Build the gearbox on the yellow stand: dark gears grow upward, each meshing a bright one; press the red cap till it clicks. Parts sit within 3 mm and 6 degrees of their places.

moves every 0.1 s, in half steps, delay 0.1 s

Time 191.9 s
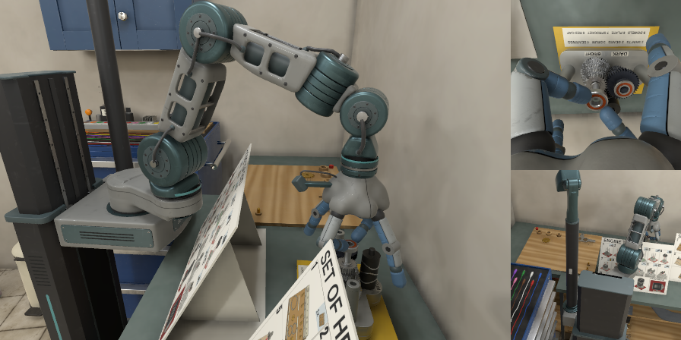C521 R543589372501600500578500563022t500480628i598500656m500521628r402500656e483494398

R500508500
R498506500
hold
hold
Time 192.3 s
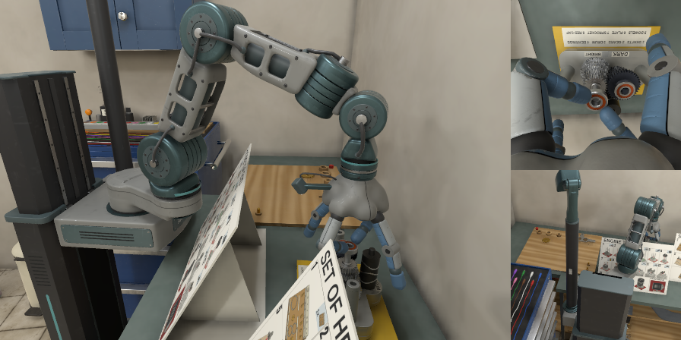C521 R543589372501600500578499563022t500479628i598500656m500520627r402500656e483494398

Rm500490492
Rt500505496m500493494
R500502500t500502499m500497498
R500498500t500499500m500501500
R500492500t500496500m500503500
R500486500
R498488500i509500495r491500495
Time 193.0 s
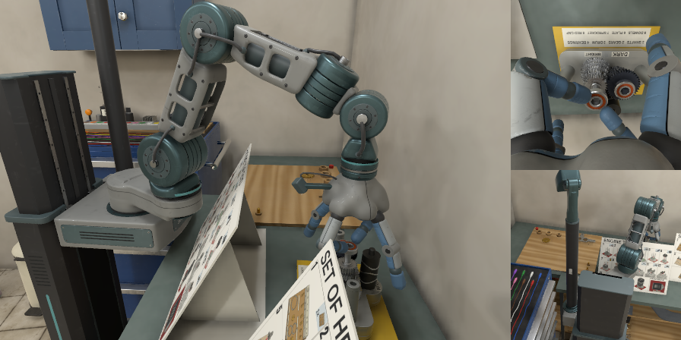C521 R543588372501600500578500563026t500477628i598500656m500522627r402500656e482494398

Ri515500491r485500491
Ri517500489r482500489
Ri517500489r486500490
Rt500506499i515500489m500495500r486500489
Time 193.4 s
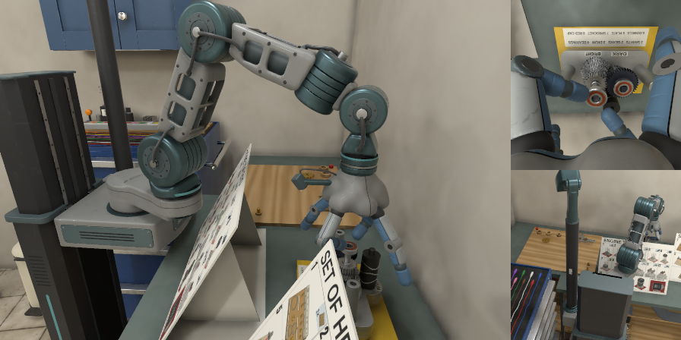C521 R543587372501600500578500563029t500475628i612500647m500523627r388500647e482493399

hold
R502502500
R500504500t500501500m500499500
R500504500t500503498i499500501m500496497r502500502
